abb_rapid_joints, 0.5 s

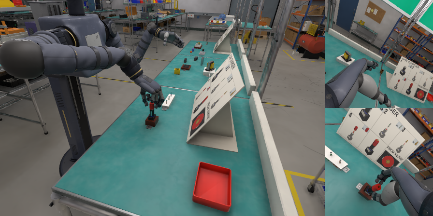R joints 105 62 -111 131 54 -67 77, 473 -213 899, -1 1 -100, 100 3 -1, 28, tips 15 25 124, 24 68 125, 7 68 125, -10 40 66, -21 39 60. L joints 11 30 34 130 69 -83 60, 472 306 1046, 40 -83 -40, -91 -42 -2, 96, tips 15 12 123, 21 -106 124, 4 -106 125, -13 -107 122, -28 -104 102. Torso joints 614. Base. Camera 654 -863 1284, -17 84 -51, 98 22 3
T_ROB_R: MoveAbsJ [104.5,61.8,-110.8,131.1,53.7,-67.4,77.2], vmax, fine, tool0;
T_ROB_R: g_MoveTo 28.5;
T_ROB_R: Set_thumb [15.4,24.8,124.4];
T_ROB_R: Set_index [24.1,68.1,125.1];
T_ROB_R: Set_middle [6.7,68.4,125.3];
T_ROB_R: Set_ring [-9.7,40.4,65.9];
T_ROB_R: Set_little [-20.9,39.5,59.6];
T_ROB_L: MoveAbsJ [11.1,29.7,34.4,130.1,68.8,-83.2,59.6], vmax, fine, tool0;
T_ROB_L: g_MoveTo 96.0;
T_ROB_L: Set_thumb [15.0,12.0,123.1];
T_ROB_L: Set_index [21.1,-105.6,124.2];
T_ROB_L: Set_middle [4.0,-106.2,125.3];
T_ROB_L: Set_ring [-12.6,-106.9,121.5];
T_ROB_L: Set_little [-28.2,-104.4,102.2];
Set_torso [614.1];
Set_base [0.0,0.0,0.0];

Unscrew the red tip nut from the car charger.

T_ROB_R: MoveAbsJ [102.0,41.3,-107.4,121.9,66.8,-103.4,134.2], vmax, fine, tool0;
T_ROB_R: g_MoveTo 18.4;
T_ROB_R: Set_thumb [15.4,29.8,124.4];
T_ROB_R: Set_index [24.1,64.1,125.1];
T_ROB_R: Set_middle [6.7,63.4,125.3];
T_ROB_R: Set_ring [-9.8,40.4,65.0];
T_ROB_R: Set_little [-21.5,39.7,59.0];
T_ROB_L: MoveAbsJ [11.3,29.9,34.3,130.1,68.9,-83.4,59.9], vmax, fine, tool0;
Set_torso [612.5];
